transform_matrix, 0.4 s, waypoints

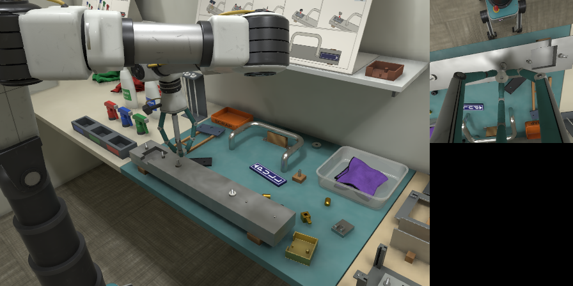R 409 -80 117, 1 0 -100, 67 74 0, 25, tips 0 -17 198, 16 9 199, -18 10 199. Base. Camera -151 -769 672, 61 59 -52, 66 -75 -8
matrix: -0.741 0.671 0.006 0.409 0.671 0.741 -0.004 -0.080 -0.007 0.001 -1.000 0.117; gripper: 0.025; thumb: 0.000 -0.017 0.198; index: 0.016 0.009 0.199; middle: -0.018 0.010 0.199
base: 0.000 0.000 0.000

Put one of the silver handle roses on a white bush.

matrix: -0.741 0.671 -0.002 0.397 0.671 0.741 -0.002 -0.073 0.000 -0.003 -1.000 0.109; gripper: 0.010; thumb: 0.000 -0.006 0.195; index: 0.000 0.003 0.194; middle: 0.000 -0.001 0.193
